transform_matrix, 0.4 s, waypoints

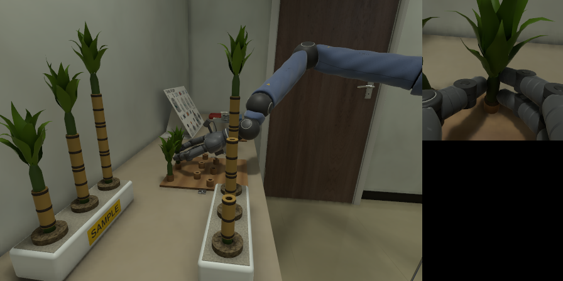R 1023 -144 61, 91 6 -41, 6 -100 0, 10, tips 0 -17 176, 15 15 178, -15 17 178. Base. Camera 796 566 344, 15 -94 -29, -99 -16 1
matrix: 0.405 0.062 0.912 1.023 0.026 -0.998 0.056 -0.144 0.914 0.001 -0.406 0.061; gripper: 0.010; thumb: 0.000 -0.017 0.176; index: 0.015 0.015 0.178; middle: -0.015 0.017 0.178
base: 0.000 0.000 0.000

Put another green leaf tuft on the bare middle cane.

matrix: 0.405 0.061 0.912 1.005 0.025 -0.998 0.056 -0.136 0.914 0.000 -0.406 0.132; gripper: 0.000; thumb: 0.000 -0.010 0.174; index: 0.015 0.009 0.177; middle: -0.015 0.012 0.176
base: 0.000 0.000 -0.001
